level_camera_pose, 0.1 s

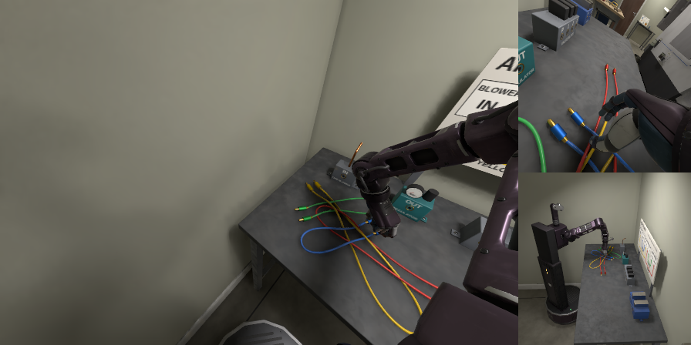R 349 466 269, 9 98 15, 48 9 -88, 33, tips 13 16 105, 20 62 105, 5 62 105, -9 33 56, -18 33 50. Base. Head -7 43. Camera 538, 0 69 73, 100 0 0
R587617317509598515548509412033t500500500i500500500m500500500r500500500l500500500 B500500500 E500500

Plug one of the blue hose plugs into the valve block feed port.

R590620317512599507546500411029t500503499i500497499m500497499
